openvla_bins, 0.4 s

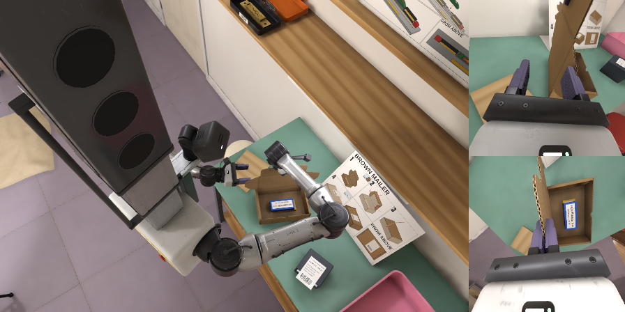R 236 55 1479, 42 39 82, 11 87 -47, 2. L 55 80 1562, 99 -5 13, 11 88 -47, 56. Base. Camera 1594, -2 -47 -88

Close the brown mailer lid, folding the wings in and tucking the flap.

128 128 128 128 128 128 0 152 149 116 128 128 128 154 128 128 128
